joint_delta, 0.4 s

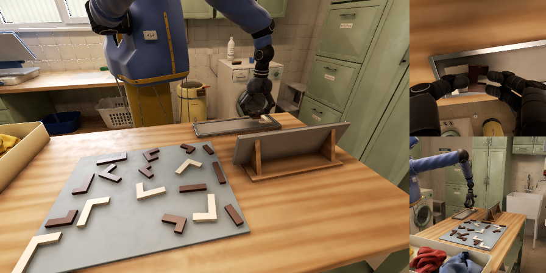R joints 108 -2 -119 95 -59 16 -48, 692 190 60, -1 0 -100, -59 -81 1, 31, tips 0 -28 159, 15 26 160, -15 26 160. Torso joints 676. Camera 1202 -486 430, -69 51 -52, 60 80 -1

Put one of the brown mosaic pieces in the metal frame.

R496455491471519503408485t500505498i500496498m500496498
